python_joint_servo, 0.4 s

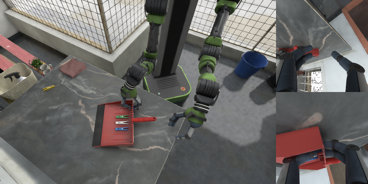R joints 29 12 122 -22 -99 -105, 522 -468 21, 52 5 -85, 20 96 18, 0, tips 0 -6 127, 12 7 130, -12 10 129. L joints -35 52 60 -2 -51 -133, 712 -302 113, 13 -64 -76, 99 0 17, 50, tips 0 34 145, 12 -33 146, -12 -33 146. Torso joints 396. Camera 874 -507 767, -52 11 -84, 22 98 -1
right.servo_j([0.511, 0.209, 2.135, -0.387, -1.733, -1.832])
right.gripper.move(0.000)
right.move_thumb(0.000, -0.006, 0.127)
right.move_index(0.012, 0.007, 0.130)
right.move_middle(-0.012, 0.010, 0.129)
left.servo_j([-0.619, 0.915, 1.053, -0.031, -0.882, -2.314])
left.gripper.move(0.050)
left.move_thumb(0.000, 0.034, 0.145)
left.move_index(0.012, -0.033, 0.146)
left.move_middle(-0.012, -0.033, 0.146)
torso.move(0.396)

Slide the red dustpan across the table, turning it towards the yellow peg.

right.servo_j([0.511, 0.210, 2.136, -0.388, -1.734, -1.832])
right.gripper.move(0.014)
right.move_thumb(0.000, -0.018, 0.128)
right.move_index(0.012, 0.018, 0.131)
right.move_middle(-0.012, 0.019, 0.130)
left.move_index(0.012, -0.032, 0.146)
left.move_middle(-0.012, -0.032, 0.146)
